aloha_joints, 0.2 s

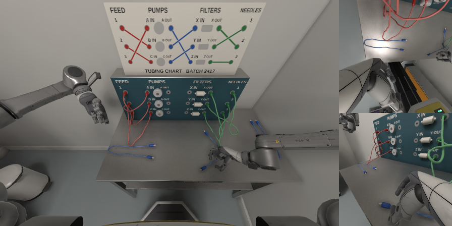R joints 59 82 -108 117 -145 -11 -103, 363 -232 61, -26 58 -77, 91 42 1, 17, tips 16 28 122, 18 74 123, 7 47 80, -11 44 71. L joints 51 71 -55 86 -48 106 -112, 445 273 330, -77 -64 1, 0 1 100, 17, tips 16 -27 122, 17 -74 123, 7 -47 80, -11 -44 72. Torso joints 785. Base. Head 0 46. Camera 136 1 685, 69 0 -72, 0 -100 0
[0.886, 1.247, -0.954, 1.501, -0.833, 1.853, -1.962, 0.16, 0.016, -0.027, 0.122, 0.017, -0.074, 0.123, 0.007, -0.047, 0.080, -0.011, -0.044, 0.072, 1.029, 1.434, -1.878, 2.043, -2.533, -0.184, -1.789, 0.16, 0.016, 0.028, 0.122, 0.018, 0.074, 0.123, 0.007, 0.047, 0.080, -0.011, 0.044, 0.071, 0.785, 0.000, 0.000, 0.000, 0.001, 0.802]

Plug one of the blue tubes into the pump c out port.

[0.882, 1.247, -0.955, 1.501, -0.835, 1.850, -1.966, 0.16, 0.015, -0.027, 0.122, 0.017, -0.074, 0.123, 0.007, -0.047, 0.080, -0.011, -0.044, 0.071, 1.035, 1.393, -1.911, 1.997, -2.502, -0.197, -1.839, 0.16, 0.015, 0.027, 0.122, 0.018, 0.074, 0.123, 0.007, 0.047, 0.080, -0.011, 0.044, 0.071, 0.788, 0.000, 0.000, 0.000, 0.000, 0.802]
